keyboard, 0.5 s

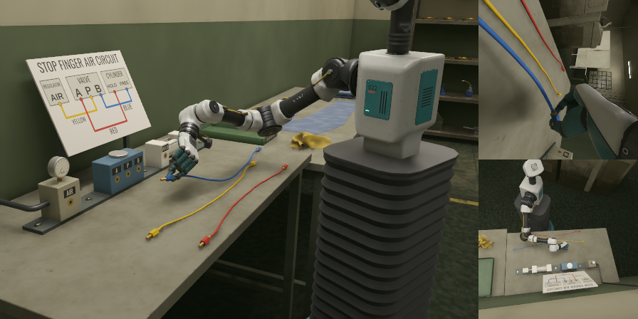R -189 480 1271, -59 68 -43, 59 1 -81, 5, tips 16 31 124, 16 59 126, 6 45 63, -10 41 57, -22 41 51. Base. Camera 557, 1 31 95, 100 -3 0

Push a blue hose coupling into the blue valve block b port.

> a21 r6 w29 e20 l1 x5 ring 0 2 -1 little 0 1 -1
